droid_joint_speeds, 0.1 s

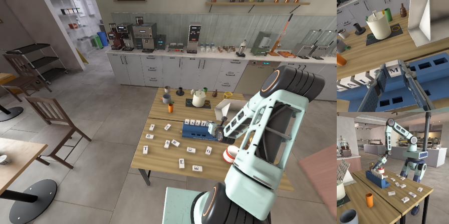R joints 28 52 9 127 -19 -51 -3, 587 -106 148, 82 2 -57, -1 -100 -6, 31. Torso joints 379. Base. Camera 1 146 821, 70 9 -71, 13 -99 0

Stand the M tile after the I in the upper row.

[-0.02, 0.16, -0.02, 0.01, 0.05, -0.30, -0.10, 0.85, 0.001, 0.000, 0.000, 0.00]
